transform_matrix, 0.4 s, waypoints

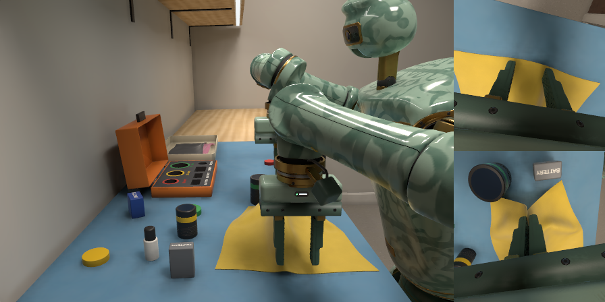R 436 100 864, 0 1 -100, -100 -5 0, 3. L 425 313 808, 0 1 -100, 100 5 0, 41. Base. Camera 478 777 1087, 10 -96 -24, -99 -10 -3
right matrix: 0.052 -0.999 0.002 0.436 -0.999 -0.052 0.007 0.100 -0.007 -0.002 -1.000 0.864; gripper: 0.003
left matrix: -0.052 0.999 0.003 0.425 0.999 0.052 0.010 0.313 0.010 0.003 -1.000 0.808; gripper: 0.041
base: 0.000 0.000 0.000

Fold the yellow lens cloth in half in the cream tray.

right matrix: 0.052 -0.999 0.002 0.436 -0.999 -0.052 0.008 0.100 -0.007 -0.002 -1.000 0.864; gripper: 0.000
left matrix: -0.052 0.999 0.010 0.425 0.999 0.052 0.006 0.307 0.005 0.010 -1.000 0.807; gripper: 0.066
